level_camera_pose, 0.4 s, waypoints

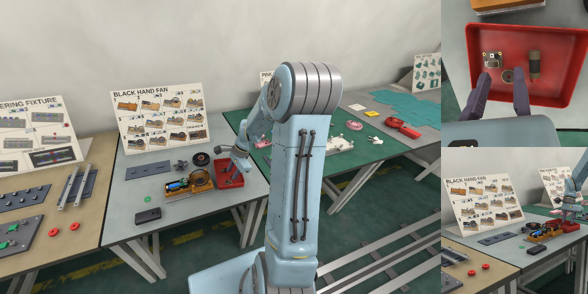R 40 543 474, -37 91 -17, -41 0 91, 35. Base. Camera 585, 0 66 75, 100 0 0
R510636369463591483459500591035 B500500500

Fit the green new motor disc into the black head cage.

R474626358466593484459500591035
